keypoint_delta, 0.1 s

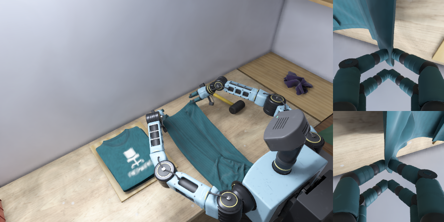R 109 1057 1156, -69 70 20, -62 -42 -66, 0, tips 18 -9 130, 19 7 129, -19 4 129, -19 -7 129. L -91 1057 1014, 7 69 72, -85 42 -32, 0, tips 19 9 129, 19 -6 127, -19 -5 127, -19 5 127. Base. Camera 2049, -3 71 71, 100 5 0

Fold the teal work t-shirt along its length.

R501486507489489503491488502t500507497i500489495m500488494r500512495 L493487501501487512501486510t500482490i500525484m500524485r500476485 B500500500
